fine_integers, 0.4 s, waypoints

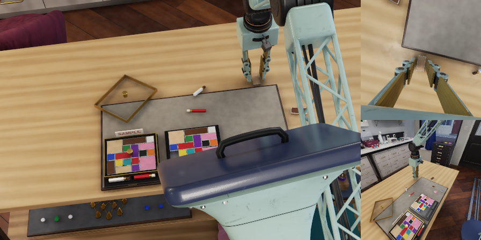R 957 49 838, 0 0 -100, -10 100 0, 36. Base. Camera -291 300 2301, 60 1 -80, -9 -99 -8
95692,4902,83844,1563,-31370,-20,3602,0,0,0

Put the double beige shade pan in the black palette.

95690,4904,83035,1558,-31374,-20,3598,0,-16,1
